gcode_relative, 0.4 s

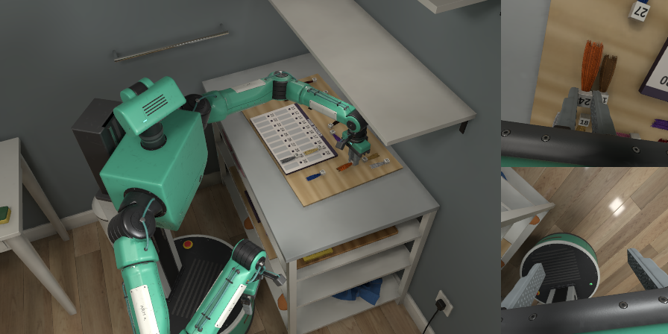R 425 -255 103, 1 -1 -100, -1 -100 1, 110. L 639 393 65, 1 0 -100, -72 69 -1, 17. Base. Camera 689 -875 1389, -24 64 -73, 96 28 -7

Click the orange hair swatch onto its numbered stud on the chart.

T1 G91 G1 X-0.3 Y0.4 Z0.2
T2 G91 G1 X-104.4 Y46.8 Z0.9 A-0.4 B0.2 C-2.2 S0.3
